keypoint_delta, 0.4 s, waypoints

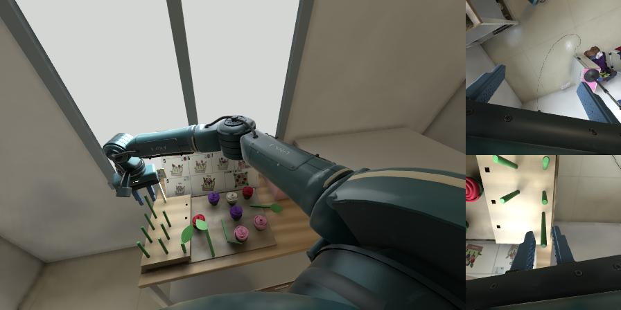R -286 448 348, 0 100 0, -90 0 -44, 26. L -413 236 -88, 1 100 0, -44 1 -90, 110. Base. Head -36 37. Camera 595, 0 60 80, 100 0 0

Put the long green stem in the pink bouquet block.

R500500500476500488523500511 L500500501 B500500500
